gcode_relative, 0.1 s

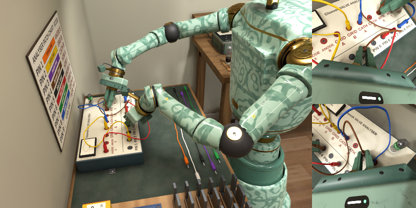R 679 -93 85, 40 50 -77, 79 -61 2, 10. L 595 48 84, 45 -46 -77, -70 -71 1, 10. Base. Camera 576 848 699, -9 -82 -56, -99 15 -6

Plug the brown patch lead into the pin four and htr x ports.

T1 G91 G1 X0.2 Y-0.9 Z5.7 A0.0 B0.0 C0.0 S0.1
T2 G91 G1 X0.1 Y0.0 Z4.9 A0.0 B0.0 C0.0 S0.4
